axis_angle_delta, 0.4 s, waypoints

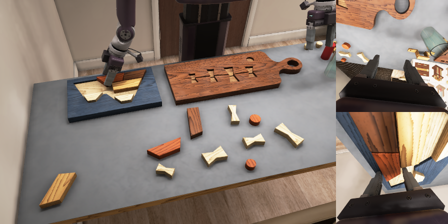R 180 -517 51, 1 -44 -90, 100 1 1, 56. L 348 264 191, 40 0 -92, 0 100 0, 68. Base. Camera 1087 -474 828, -65 15 -75, 23 97 -1

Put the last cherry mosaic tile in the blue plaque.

right position: 0.1 0.1 0.6; rotation: 0.27 0.26 -0.93 0.2; gripper: 6.1
left position: 0.0 0.0 0.0
base: 0.0 0.0 0.0
